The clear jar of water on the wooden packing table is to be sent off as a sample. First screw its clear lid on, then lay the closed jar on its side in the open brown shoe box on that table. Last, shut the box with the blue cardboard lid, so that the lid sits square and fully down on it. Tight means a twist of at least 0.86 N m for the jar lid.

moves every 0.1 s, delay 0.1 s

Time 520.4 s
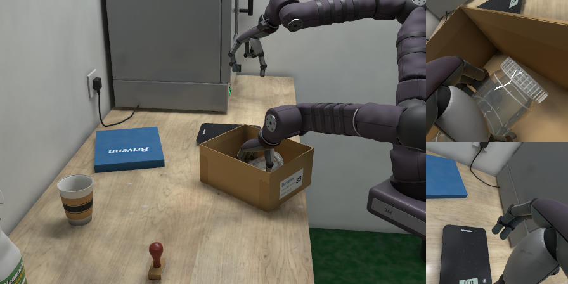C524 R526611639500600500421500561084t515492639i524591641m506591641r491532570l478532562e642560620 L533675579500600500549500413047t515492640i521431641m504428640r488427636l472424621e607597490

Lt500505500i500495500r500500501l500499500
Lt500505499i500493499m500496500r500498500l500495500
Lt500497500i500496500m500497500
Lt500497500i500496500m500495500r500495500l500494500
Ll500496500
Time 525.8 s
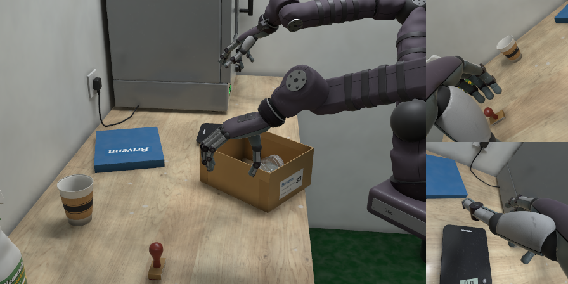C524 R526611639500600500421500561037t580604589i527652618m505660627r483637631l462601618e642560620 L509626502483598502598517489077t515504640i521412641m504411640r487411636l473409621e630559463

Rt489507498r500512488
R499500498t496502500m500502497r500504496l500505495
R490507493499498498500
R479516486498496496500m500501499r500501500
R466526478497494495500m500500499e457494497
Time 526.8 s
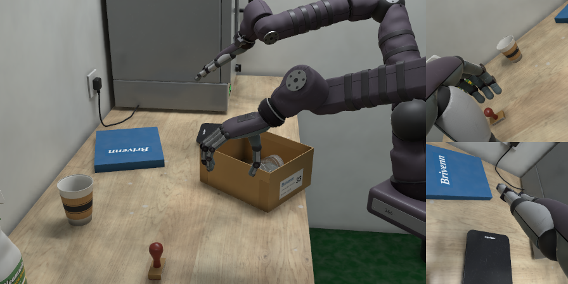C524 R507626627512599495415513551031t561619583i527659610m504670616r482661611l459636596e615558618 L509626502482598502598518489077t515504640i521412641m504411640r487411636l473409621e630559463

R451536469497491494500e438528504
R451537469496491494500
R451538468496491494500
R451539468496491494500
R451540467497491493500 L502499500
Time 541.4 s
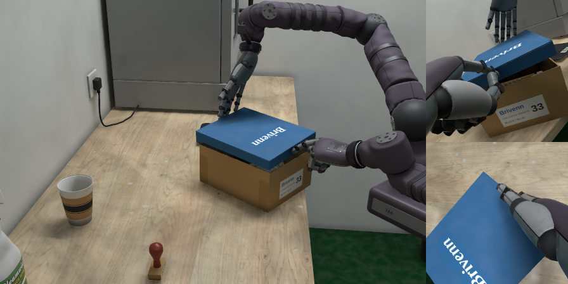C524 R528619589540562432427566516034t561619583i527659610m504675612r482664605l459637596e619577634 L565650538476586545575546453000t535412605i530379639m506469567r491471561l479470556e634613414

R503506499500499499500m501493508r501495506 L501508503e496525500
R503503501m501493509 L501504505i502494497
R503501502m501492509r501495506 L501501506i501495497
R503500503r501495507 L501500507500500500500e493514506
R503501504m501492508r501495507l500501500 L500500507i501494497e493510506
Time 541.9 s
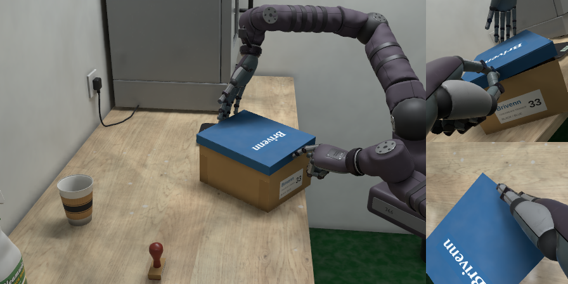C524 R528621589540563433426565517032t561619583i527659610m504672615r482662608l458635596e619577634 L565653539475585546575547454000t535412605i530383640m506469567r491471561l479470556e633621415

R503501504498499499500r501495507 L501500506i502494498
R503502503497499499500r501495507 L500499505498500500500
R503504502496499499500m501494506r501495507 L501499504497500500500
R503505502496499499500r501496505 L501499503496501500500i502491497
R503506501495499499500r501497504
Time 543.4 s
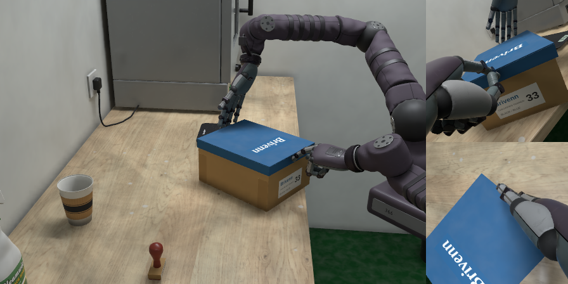C524 R528628593539557428426566512032t561619583i527659610m504671615r482662610l458637595e621585638 L565655540474589539575543450000t535412605i530381640m506469567r491471561l479470556e630618417

R503505496m501494507r500495505l500499501 L500506500
Li502491496
Rl500499501
Rl500500499
Rm502493507r501495506 Li502492496
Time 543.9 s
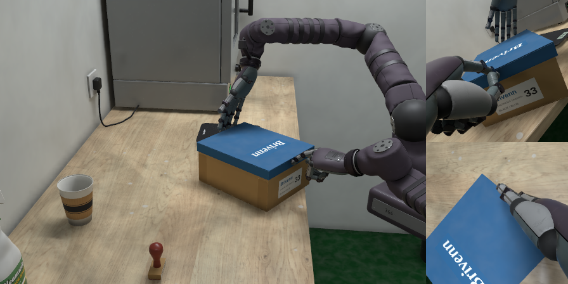C524 R528630593539557428426566512032t561619583i527659610m504671616r481662610l458636596e621586638 L565658540475589538575543450000t535412605i530381640m506469567r491471561l479470556e630619417

Rl501500500
R502500498498498498500l500500501 L502499499
R498500502r501495506 L506499496
R494500505m502494507 L510499492i501491496
R491499508 L512499490i501493497
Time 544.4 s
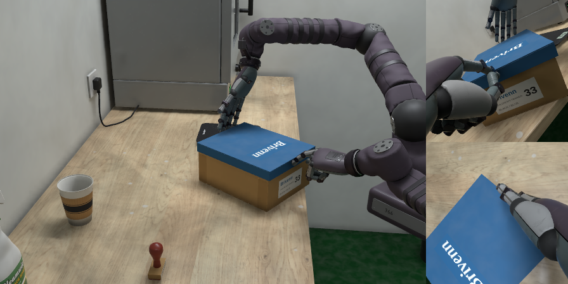C524 R528630594540557428426566511031t561619583i527659610m504669618r482660613l458637596e619586638 L566658539475589538575543450000t535412605i530379638m506469567r491471561l479470556e632619416

R491495508r500497503 L514494488i501495498
R493489507r499502497 L515486487i499504503
R496480505m499504495r499504495 L518475484i499508504
R498471503m498506494 L522465481i498509504e526462484
R500465501m498505494r500503497e495491495 L526460477e534454482
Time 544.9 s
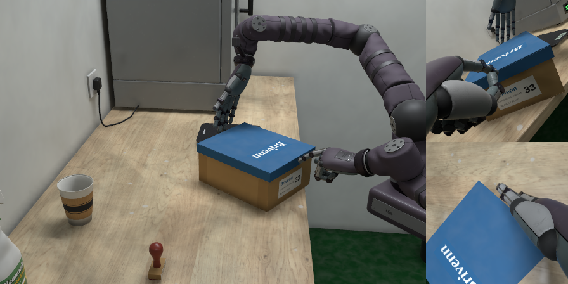C524 R524626597541555427427567510030t561619583i527659610m505667621r482659613l458636596e615585637 L571653534475589538575543450000t535412605i530379639m506469567r491471561l479470556e638613411

R502464500r500501499 L526460477e538453483
R507471493 L522469481i500501500e533462488
R514482484 L514481489
R522492472
R529498462e526492500
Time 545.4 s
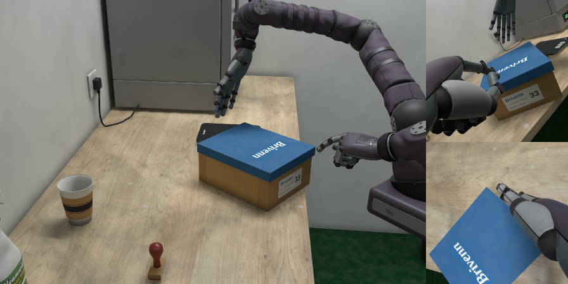C524 R526615594541555427427567510031t561619583i527659610m504670616r482661611l458636596e617581635 L579640527475589538575543450000t535412605i529383640m506469567r491471561l479470556e650600406

R534501456e529492500
R536501452e530493499
R537502452e529493498
R537502452e527493497
R534503456e523495498
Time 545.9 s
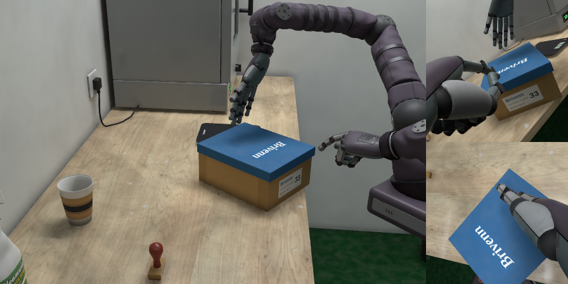C524 R539616576541555428427567510031t561619583i527659610m504670616r482661611l458636596e629578635 L579640527475589538575543450000t535412605i529383640m506469567r491471561l479470556e650600406

R529506464
R521510474
R512514485
R506517493
R503518498
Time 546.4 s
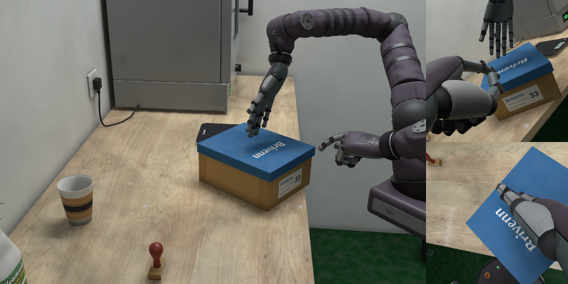C524 R548620564541555427427567510031t561619583i527659610m504670616r482661611l458636596e634577634 L579640527475589538575543450000t535412605i529383640m506469567r491471561l479470556e650600406

R502518499e500506503
R502516499
R501513499
hold
R502497500
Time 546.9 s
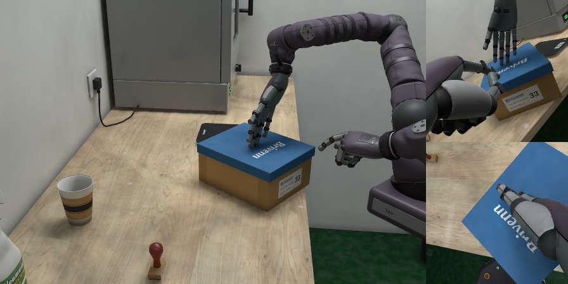C524 R549626564541556428426567510031t561619583i527659610m504670616r484660612l458636596e634579635 L579640527475589538575543450000t535412605i529383640m506469567r491471561l479470556e650600406

R502482499r497501499
R501468499r496501498e499496498
R501458499r499501499e498494497
R501462499
R501475499
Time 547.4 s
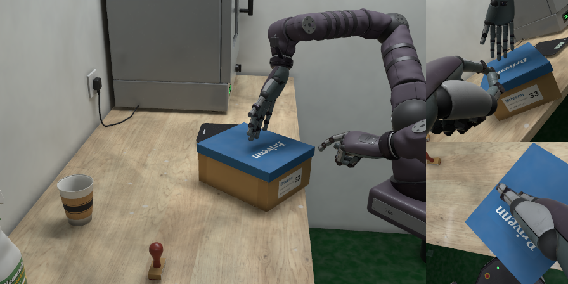C524 R549617564541555427426567510031t561619583i527659610m504670616r481662610l458636596e634577634 L579640527475589538575543450000t535412605i529383640m506469567r491471561l479470556e650600406

hold
Rr500499501
R502498500
hold
hold
hold
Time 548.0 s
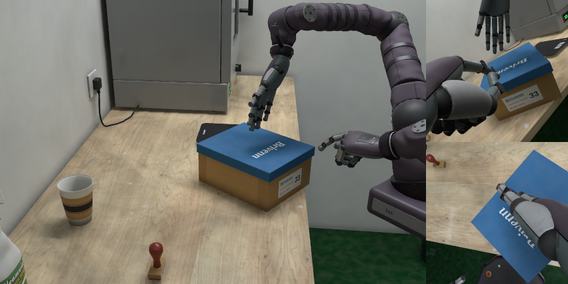C524 R549613564541555427427567509031t561619583i527659610m504670616r481661611l458636596e634576634 L579640527475589538575543450000t535412605i529383640m506469567r491471561l479470556e650600406

hold
R501500499 L501500499
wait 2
L501499499
L501499499
hold
R502497500
R507485499
R513470499
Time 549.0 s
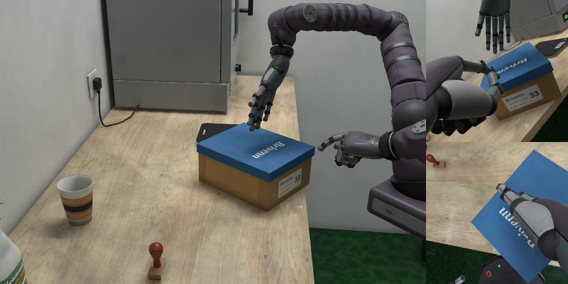C524 R549612564541555427427567509031t561619583i527659610m504670616r481661611l458636596e634576634 L579640527475589538575543450000t535412605i529383640m506469567r491471561l479470556e650600406

R520454498e511496497
R524445498e511495496
R524444498e509495496
R521449498e506494496
R515465499
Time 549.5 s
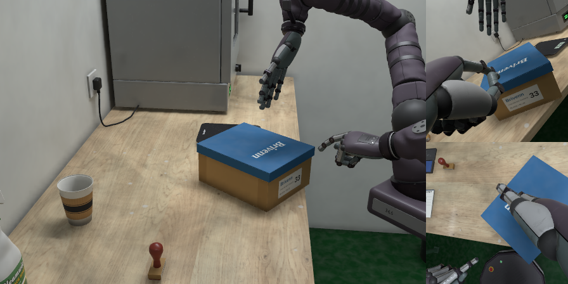C524 R557593563540556427426567510031t561619583i527659610m504670616r481661611l458636596e638574632 L579640527475589538575543450000t535412605i529383640m506469567r491471561l479470556e650600406

R508481499
R504493499
hold
hold
hold
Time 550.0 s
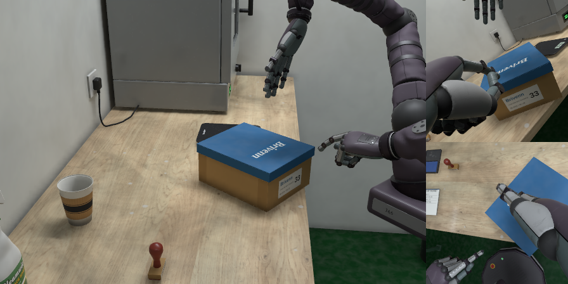C524 R559588563541555427427567510031t561619583i527659610m504670616r481661611l458636596e639573632 L579640527475589538575543450000t535412605i529383640m506469567r491471561l479470556e650600406

hold
hold
hold
hold
hold
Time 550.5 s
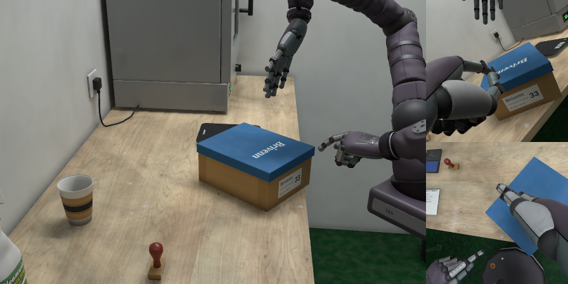C524 R559588563541555427427567509031t561619583i527659610m504670616r481661611l458636596e638573632 L579640527475589538575543450000t535412605i529383640m506469567r491471561l479470556e650600406

done
